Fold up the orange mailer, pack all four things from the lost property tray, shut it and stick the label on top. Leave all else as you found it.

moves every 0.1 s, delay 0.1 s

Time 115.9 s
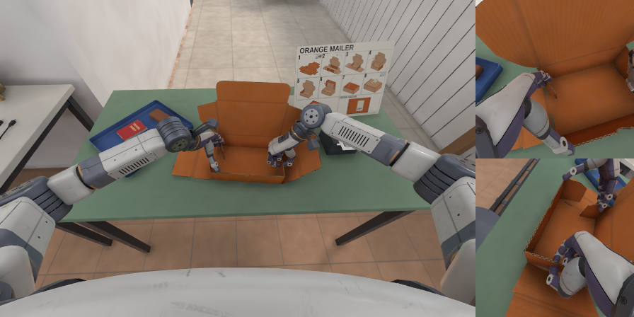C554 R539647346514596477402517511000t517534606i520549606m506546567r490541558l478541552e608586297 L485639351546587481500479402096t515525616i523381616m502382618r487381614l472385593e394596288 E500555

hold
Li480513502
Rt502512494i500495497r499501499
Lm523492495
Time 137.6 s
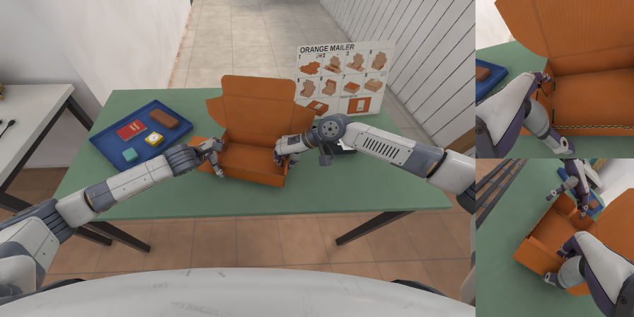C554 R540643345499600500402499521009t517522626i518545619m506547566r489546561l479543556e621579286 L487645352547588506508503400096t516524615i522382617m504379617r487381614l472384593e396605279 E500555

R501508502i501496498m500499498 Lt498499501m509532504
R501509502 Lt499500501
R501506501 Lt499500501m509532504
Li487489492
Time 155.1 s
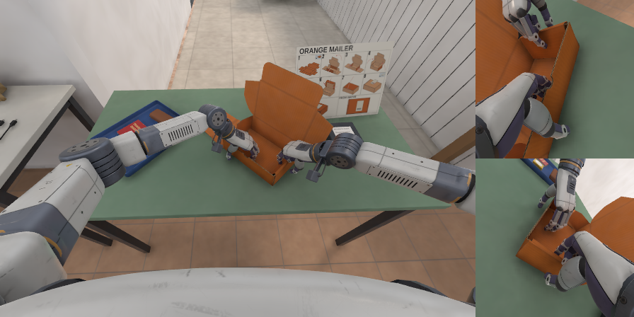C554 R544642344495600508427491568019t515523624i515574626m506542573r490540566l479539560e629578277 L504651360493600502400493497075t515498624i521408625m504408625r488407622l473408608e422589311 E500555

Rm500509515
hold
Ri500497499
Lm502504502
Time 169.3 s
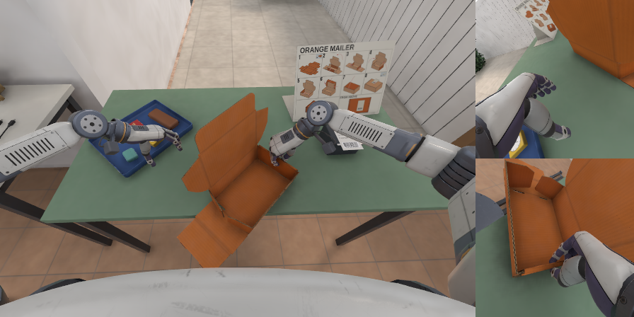C554 R538641346505600500401505488000t509539622i518554623m506545563r490543555l478542551e614578294 L441628344519598493422511438082t515502624i521405625m504405626r487404622l473407608e368570267 E500555

R501499500500516500500t513526488
R501500500500516500500
R501500500501515500500t515526488
R500500500501514500500
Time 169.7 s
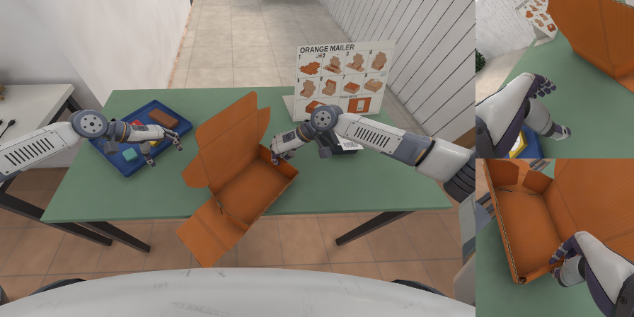C554 R538641346505600499400505508000t508539622i518554623m506545563r490543555l478542551e617577292 L441627344519598493422511438082t515502624i521405625m504405626r487404622l473407608e368570267 E500555

R501500500501513500500t516526487
R500500500500512500500
R500500500500510500500t517527487
R501500501500508500500
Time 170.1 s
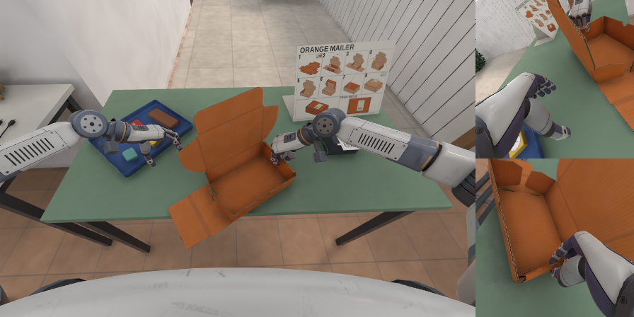C554 R538641346505600498403505524000t508539622i518554623m506545563r490543555l478542551e619577290 L441627344519598493422511438082t515502624i521405625m504405626r487404622l473407608e368570267 E500555

R501500500500505500500t518527487i503478489e502497499
Re501496501
hold
Rt518527486
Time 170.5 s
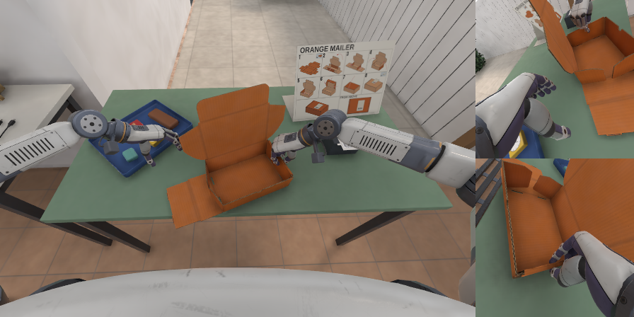C554 R539641346505600498404505528000t510538622i518554624m506545563r490543555l478542551e620576289 L441627344519598493422511438082t515502624i521405625m504405626r487404622l473407608e368570267 E500555

hold
R500500501500501499500
R500500501500503499500
R500500502500506500500
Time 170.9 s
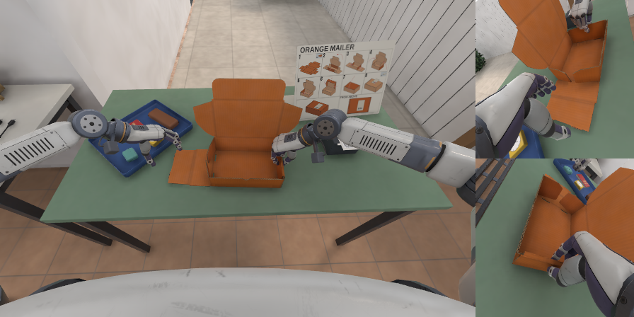C554 R539641346505600498405505529000t517537623i517555624m506545563r490543555l478542551e620576290 L441627344519598493422511438082t515502624i521405625m504405626r487404622l473407608e368570267 E500555

R500500502501510500500
R500500502500512500500t508528486i504478488
R500500502500513500500t505527487
R500500503500513500500t501528487i505476488
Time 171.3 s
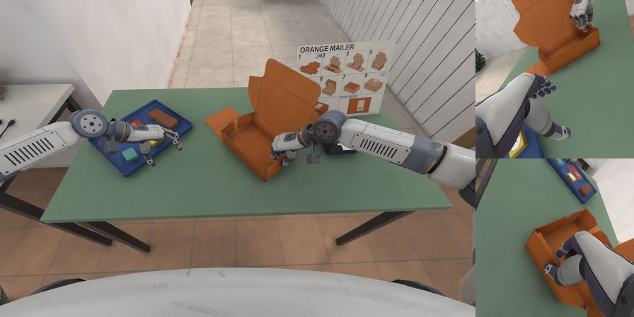C554 R538641347505600497410505543000t525539622i516555624m506545563r490543555l478542551e621576289 L441627344519598493422511438082t515502624i521405625m504405626r487404622l473407608e368570267 E500555

R500500503500512500500
R500500502500511500500t498526488
R500500502500509500500
R500500502500507500500t497526488i506474487
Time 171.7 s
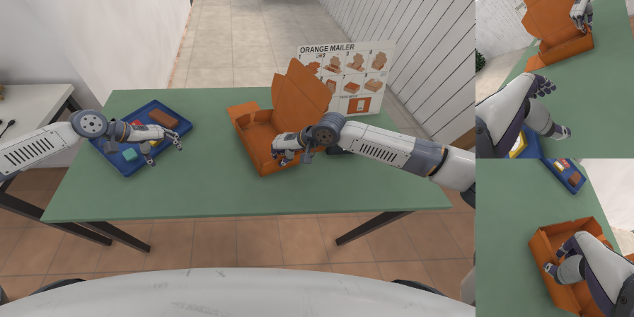C554 R538641348504600497417505555000t525539623i516555624m506545563r490543555l478542551e621576288 L441627344519598493422511438082t515502624i521405625m504405626r487404622l473407608e368570267 E500555

R500500501
Rt497526487
hold
Rt496526487
hold
L510499506500501501500t500497500i500502500r500503500l499499500
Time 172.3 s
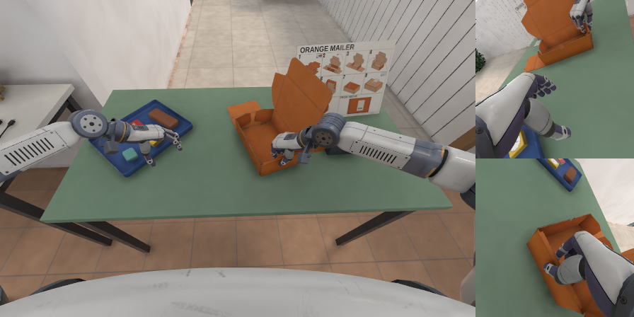C554 R538641348504600497419505558000t524539623i516555624m506545563r490543555l478542551e621576288 L441627344519598493422511438082t515502624i521405625m504405626r487404622l473407608e368570267 E500555

Rt495526487i506473485 L529498517501504502500t500492501i500504501m500501500
L546498527502506504500t500495500i500505500m500504500r500505500l499502501
L554497531503507505500t500497500i500504500r500504500l500502501
Rt494526487 L554497531503507505500t500498500i500503500m500504500r500505500l500505501e536508549
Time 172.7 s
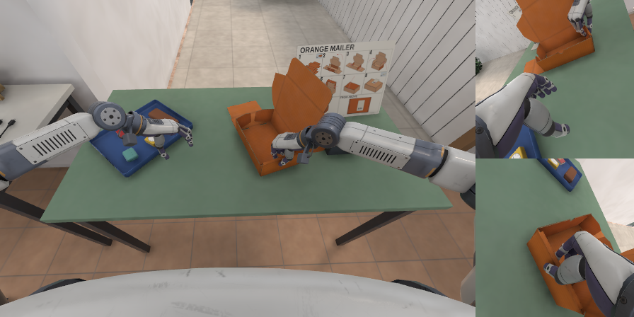C554 R538641348504600497419505558000t524539623i516555624m506545563r490543555l478542551e621576288 L455627352515599494418509444072t515496625i521410626m504408626r487409622l472408608e376574280 E500555

L553497530503507504500t500497500i500504500m500505500r500505500
Rt493526487 L552497530503507504500t500497500i500504500m500505500r500505500l500505500
L552497530503507504500t500497500i500504500m500505500r500505500
Rt492527487i506472485 L554497531503507504500t500492500i500504500m500505500r500505500l500506500
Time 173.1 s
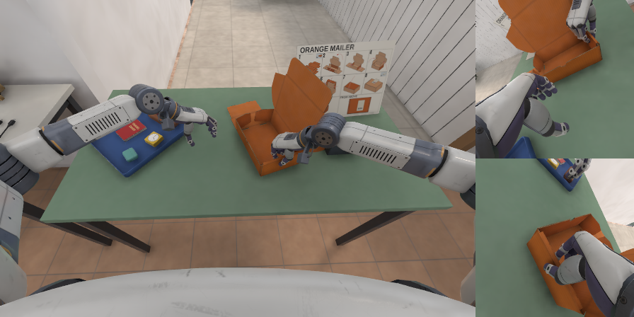C554 R539641348504600497419505558000t523539623i516555624m506545563r490543555l478542551e621576288 L476626364509600496412506452064t515493625i521415626m504414626r488415622l473415609e393577298 E500555

L553497530503506504500t500497500i500504500m500505500r500505500
L553497530503506504500t500491500i500504500m500505500r500505500l500506500e556494535
Rt491527487 L553497530503507504500t500497500i500505500m500505500r500505500
L547502527502506504500t500497500i500505500m500506500r500505500l500505500
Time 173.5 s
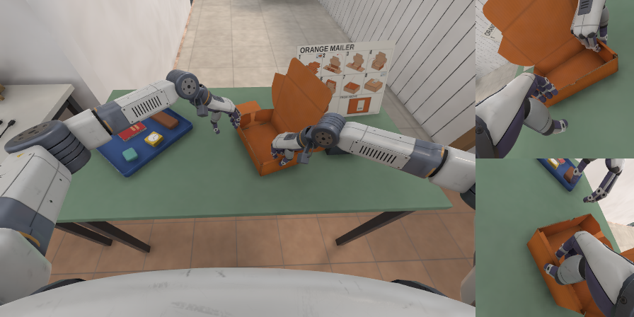C554 R538641348504600497419505558000t523539623i516555624m506545563r490543555l478542551e621576288 L493625375504600498409503459051t515486625i521419626m504419626r488421622l472421609e408577309 E500555

L534512519502504503500t500496500i500505500m500506500r500504500l500503500
Rt490527486 L519523511502502502500i500506500m500506500r500504500l500503500
L507530505t500495500
L502533502t500498500i500501500m500501500r500503500l500502500
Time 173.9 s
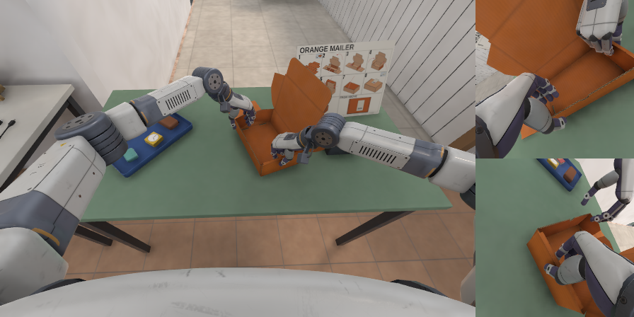C554 R538641348504600497419505558000t522539623i516555624m506545563r490543555l478542551e621576288 L505630382500600500407500464040t515481625i521426626m504427626r488426622l472425609e426576316 E500555

L500533500t500494499i500503499m500503499
Rt489527487i506471484 L500525500t500499500i500501500m500501500r500501500
L500513500t500495499i500503499m500502499
Lt499500500i500500501m499500500
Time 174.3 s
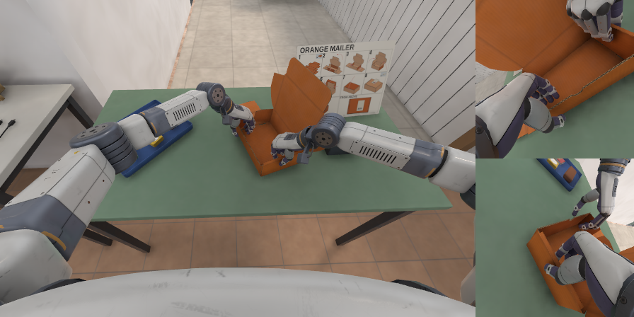C554 R538641348504600497419505558000t522538623i516555624m506545563r490543555l478542551e621576288 L505642382500600500407500464033t515477624i521429625m504429625r488429622l472426609e430583314 E500555

Lt500501500
Rt488527486 Lt500496500i500504500m500504500r500505500l500506500
Li500507499
Li500507499m500505500r500505500l500505500
Lt500496500i500505500m500504500r500505500l500505500
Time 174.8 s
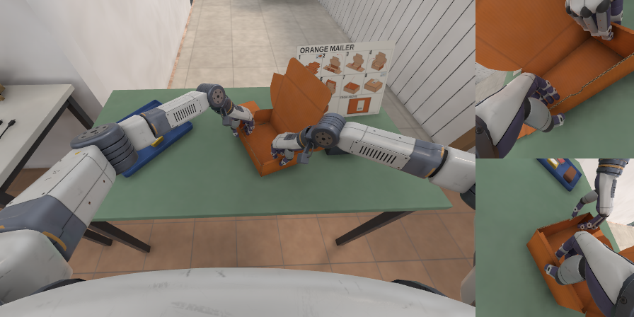C554 R538641348504600497419505558000t521538623i516555624m506545563r490543555l478542551e621576288 L505642382500600500407500464024t515473624i521434625m504433625r488433622l472432609e430583314 E500555

Rt487527486i506470483 Li500504500m500505500r500505500l500505500
Lt500497500i500504500m500505500r500505500l500505500
Lt500499500i500504500m500505500r500506500l500505500
Lt500501500i500504500m500505500r500505500l501505500
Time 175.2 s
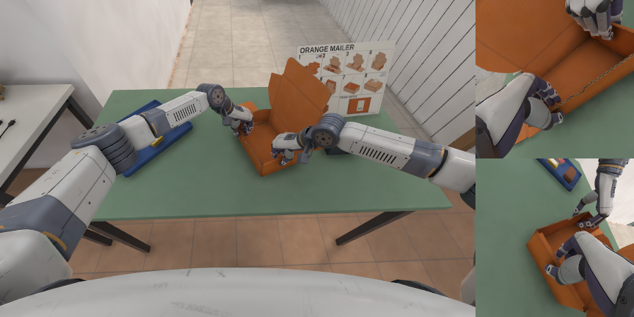C554 R538641348504600497419505558000t521538624i516555624m506545563r490543555l478542551e621576288 L505642382500600500407500464016t515470624i521440625m504439625r488439622l472438609e430583314 E500555

Li500504500m500505500r500506500l501505500
L500501500i500505500m500505500r500506500l500505500
Li500505500m500505500r500505500l500505500
Li500505500m500505500
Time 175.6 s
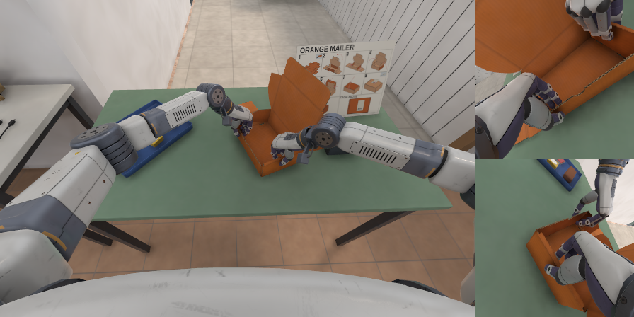C554 R538641348504600497419505558000t521538624i516555624m506545563r490543555l478542551e621576288 L505642382500600500407500464011t515471624i521445625m504445625r488447622l472444609e430583314 E500555

L500500500t500495499i500501499m500500499
Lt500490498i500503498m500501499
Lt500498500i500501500m500500501r500502500l500501500
Lt500496499i500501500m500502500r500505500l500504500
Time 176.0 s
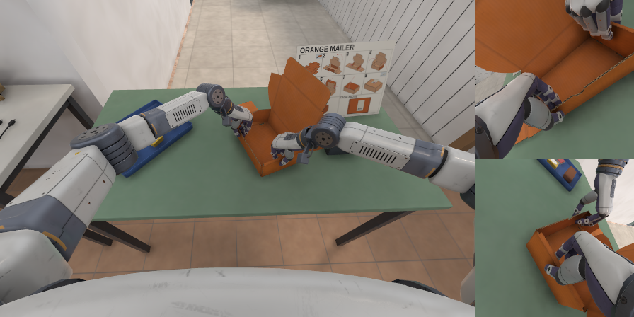C554 R539641348504600497419505558000t521538624i516555624m506545563r490543555l478542551e621576288 L505642382500600500407500464004t515467624i521449624m504448625r488449622l473447609e430583314 E500555

Lt501493498i500503499m500502499l500504500
Lt501491498i499504499m500502499
Lt501491498m500502499
Li500503499r500502499
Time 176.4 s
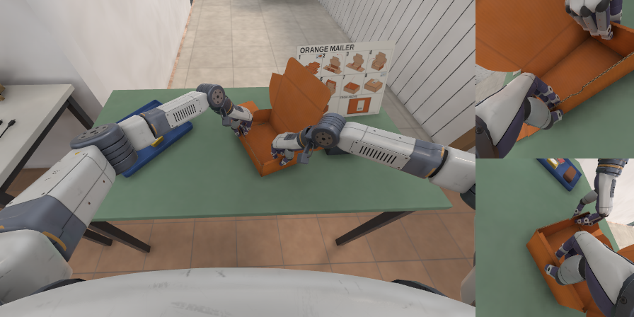C554 R539641348504600497419505559000t521538624i516555624m506545563r490543555l478542551e621576288 L505642382500600500407500464001t515466624i521451624m504450624r487453622l472451609e430583314 E500555

Li500504499m500502500
Lt501491498
hold
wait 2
R500501500500498500500t487522489i504475487 L497500497500497500500
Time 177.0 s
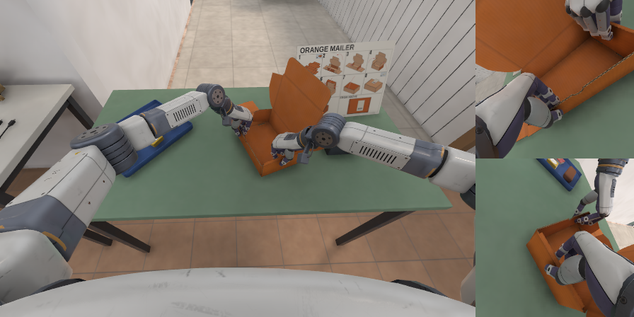C554 R539641348504600497419505559000t521538624i516555624m506545563r490543555l478542551e621576288 L505642382500600500407500464000t514466624i521452625m504451625r487453622l472451609e430583314 E500555

R500501499500496500500t488518492i504480491 L494500492500494500500e483497497
R501500499500495499500t489515494i503483493 L490501488500491500500
R501500498500494499500t489513495i503485494 L490500485500490500500
R501501498500493500500t490511496i503487495 L489501483500489500500
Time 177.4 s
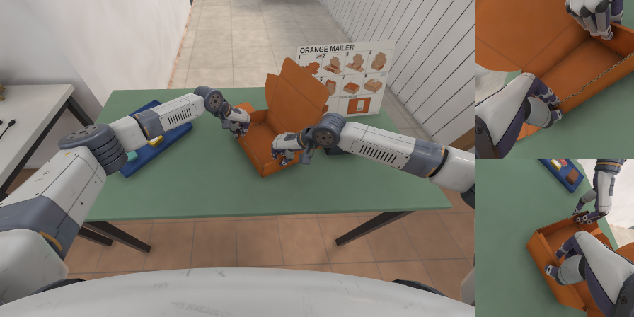C554 R539641348505600497417505555000t520537624i516556625m506545563r490543555l478542551e621576288 L503642379500600500410500456000t514466624i521452625m504451625r487453622l472451609e424582313 E500555

R502501497500493500500i502488496 L490501480500488500500
R503501497500493500500t491510496i502489496 L490501478500487500500
R503501496500492500500t491509496i501490496 L491501476499486500500
R503501496500492500500 L491501475499485500500
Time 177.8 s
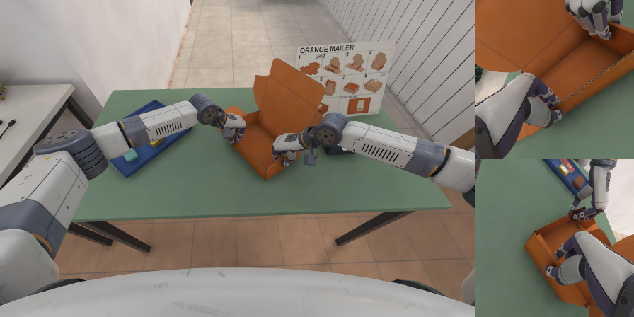C554 R540641347505600498412505547000t519537624i516556625m506545563r490543555l478542551e622576288 L499642371500600501418500442000t514466624i521451625m504451625r487453622l472451609e415582310 E500555

R503501497500492500500t492509497 L492501474499484500500
R503500497500491500500i502491497 L493501472500484500500
R503500497499491500500 L494501471500484500500e485507489
R502500497499491500500 L495501471500484500500
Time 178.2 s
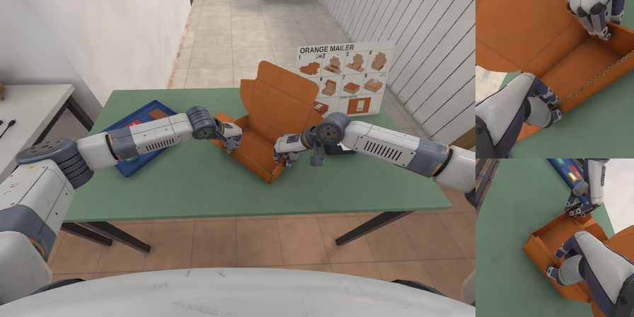C554 R541641345505600498407505536000t517536624i516556625m506545563r490543555l478542551e622575287 L495642359500600501434500425000t514466624i521451625m504451625r487453622l472451609e406585304 E500555

R501501497500491500500t495508497 L495501471499483500500
R500501498500491500500i501491497 L496501472499483500500
R499501499500491500500 L496501472500483500500
R499500500500491500500e496499505 L497501473500484500500
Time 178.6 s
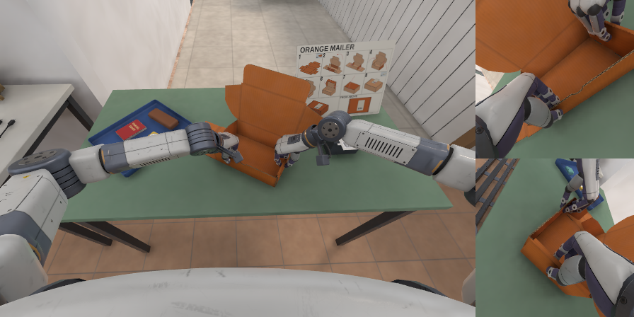C554 R541641344505600499403505525000t515536624i516556625m506545563r490543555l478542551e622576288 L494641348500600500452501412000t514466624i521451625m504451625r487453622l472451609e403589300 E500555

R498500501500491500500 L497501475500484500500
R497501501500492500500 L498501477499485500500i500505498r501501499
R495501502500493500500 L498501478499485501500
R494500503500493500500 L498501479499486501500
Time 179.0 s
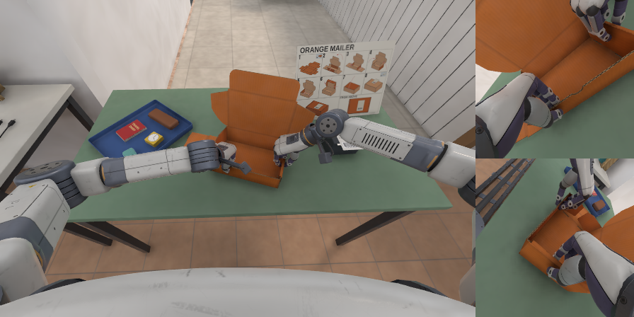C554 R540641345505600500401505514000t514536624i516556625m506545563r490543555l478542551e620576289 L493642339501600500471501404000t515465624i521451625m504451625r487453622l472451609e403594297 E500555

R494500504500493500500 L498501481500487501500
R494501504500493500500 L499501484500488500500
R494500504500494500500 L499501486500489500500e507507499
R495500503500495500500 L499501488499490500500
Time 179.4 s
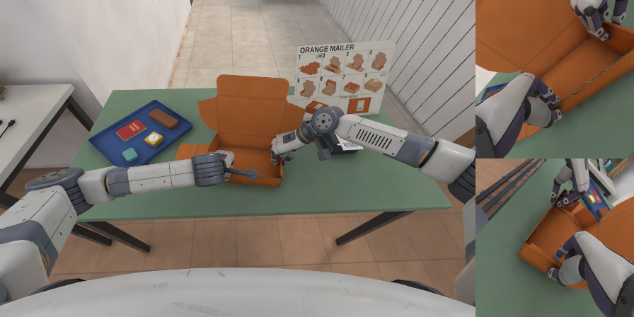C554 R538641346505600500400505505000t514536624i516555625m506545563r490543555l478542551e617577292 L492642333500600501487501401000t515465624i521451625m504451625r488453622l472451609e406598295 E500555

R496500503500496500500t499509497i502493497 L500501490500492500500m501502499r500501500
R497501502 L500500494
L500501497500498501500
R499500500
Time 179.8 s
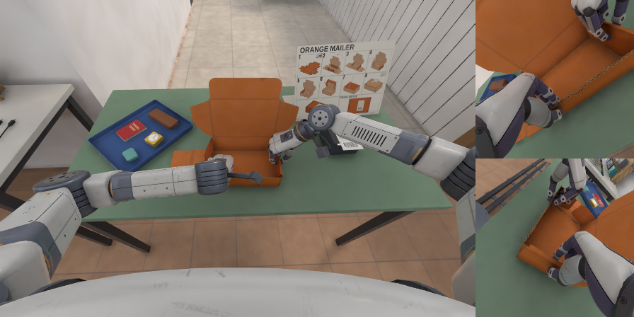C554 R536641347505600500400505502000t514536624i517556625m506545563r490543555l478542551e616577293 L492641330500600501494501400000t515466624i521451625m504451625r487453622l472451609e407600295 E500555

hold
hold
R500500500500499500500t500505499i500496499 Lt500496499i499503499m500501500r500501500
Rt500499500i500499500 Lt500499500i500499500m500500501r500501500
Rt500498500i500502500 Lt500502500i500498500m500498500r500498500l500498500
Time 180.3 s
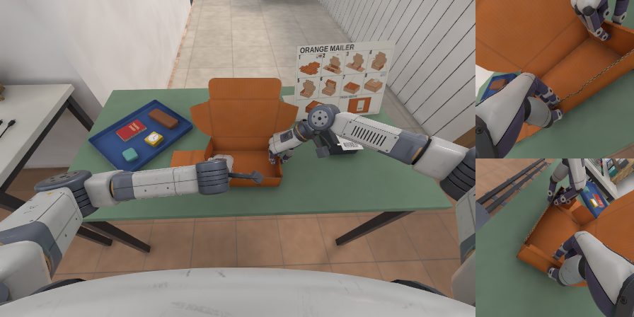C554 R536641347505600500400505501000t514535624i517557625m506545563r490543555l478542551e615577294 L492641330500600500495500400000t515466624i521451625m505451625r487453622l472451609e408600295 E500555

Rt500496500i500504500 Lt500504500i501496500m500495500r500496500l499496500
Rt500492500i500508500m500500502r500499502l500499501 Lt500510500i501483501m500488500r499485500l499486501
Rt501492500i499509500m500500504r500498506l501497503 Lt500511500i500483501m500485501r500484500l500482501
Rt501493500i498508500m500500505r500499504l500499504 Lt500504500i499488500m500488500l501487500
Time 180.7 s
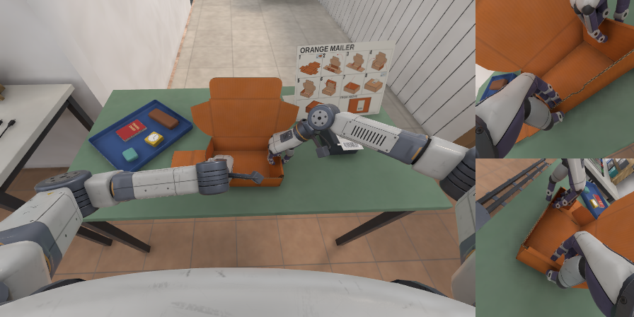C554 R536641347505600500400505501013t514527624i517566625m506545565r490541558l478541552e615577294 L492642330500600500495500400022t515475625i522437626m505440625r487440622l471438610e408600295 E500555

Rt501498500i498506500m500500506r500498504l500500504 Lm500493500r501492499l501493499
Rm500500506r500499505l501499504 Ll500496499
Rt500501500i499501500m500500502l501499504 Ll500497500
Ri499499500m500500502r500501503l501499503
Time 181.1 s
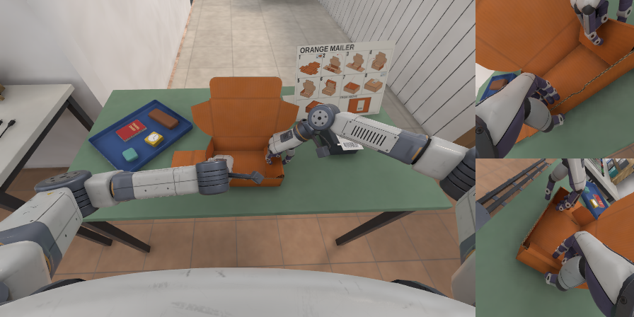C554 R536641347505600500400505501018t515525624i515572625m506545572r490540564l479539558e615577294 L492642330500600500495500400027t515475624i521432625m504433625r488432621l472430609e408600295 E500555

Rr500500502
Ri500497500r500500501l500500501
Ri500496500m500500502
hold
Ri500496500m500499501
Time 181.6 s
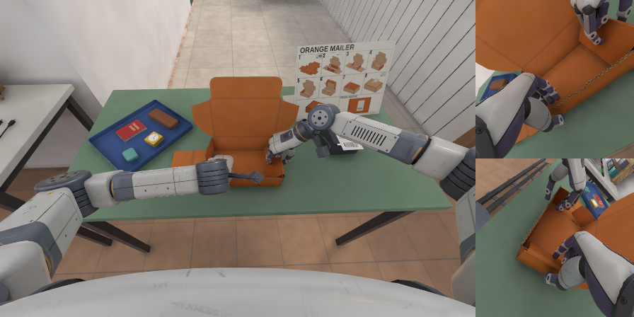C554 R536641347505600500400505501017t515525624i514570625m507544573r490540566l479539560e615577294 L492642330500600500495500400027t515475624i521432625m504433625r488432621l472429609e408600295 E500555

R500496500t500497500i500500499 L500492500t500501500i500498500m500498500r500498500l500499500
R500488500500499501500 L500478500
R501481501500499503500t500495500i501505500 L499466500500501500500t500503500i500497500m500496500r500497500l500497500
R501478501500499503500i501505500 L497463500500502500500e497485510
